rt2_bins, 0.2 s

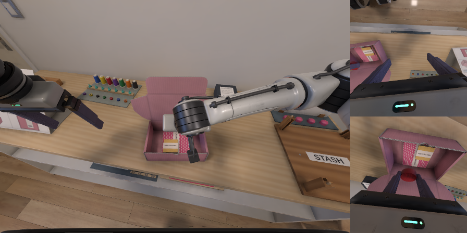R 451 -33 132, 54 -1 -84, 1 100 -1, 54. L 386 300 233, 26 0 -97, 0 100 0, 128. Base. Head 0 49. Camera 148 0 539, 66 0 -75, 0 -100 0

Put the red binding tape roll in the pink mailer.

0 141 127 110 128 128 128 164 128 128 128 128 128 128 0 128 128 128 128 128
